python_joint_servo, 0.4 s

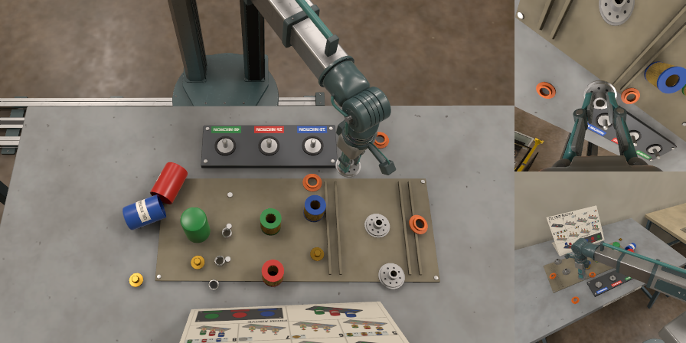R joints -32 88 127 104 0 -88 -8, 639 361 79, 0 0 -100, 64 -77 0, 21. Torso joints 698. Base. Camera 1167 167 1167, -42 -2 -91, 0 100 -2
arm.servo_j([-0.550, 1.534, 0.127, 0.104, -0.001, -1.529, -0.146])
arm.gripper.move(0.021)
torso.move(0.698)
base.move(0.000, 0.000, 0.000)

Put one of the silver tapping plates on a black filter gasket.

arm.servo_j([-0.512, 1.536, 0.079, 0.056, -0.002, -1.536, -0.184])
arm.gripper.move(0.015)
